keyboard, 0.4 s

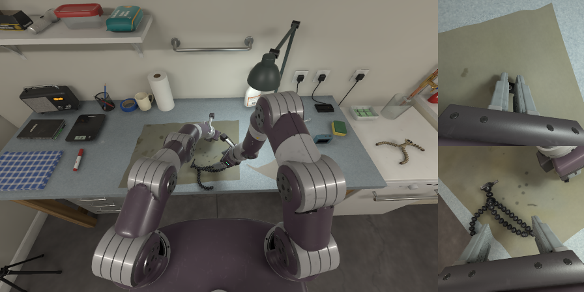R 7 731 442, -49 82 29, 52 1 86, 70. L -20 816 660, 25 82 51, 90 0 -44, 14. Camera 846, 0 81 58, 100 0 0

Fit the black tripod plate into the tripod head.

L> f6
